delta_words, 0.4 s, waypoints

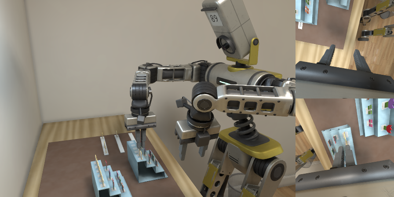R -35 461 910, -1 100 0, -96 -1 -29, 7. L 124 385 695, -6 94 34, 96 -3 26, 52. Base. Camera 605, -1 29 96, 100 2 0

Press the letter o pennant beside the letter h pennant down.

R up 7 tipaway 0 open 2 L right 0 B500500500
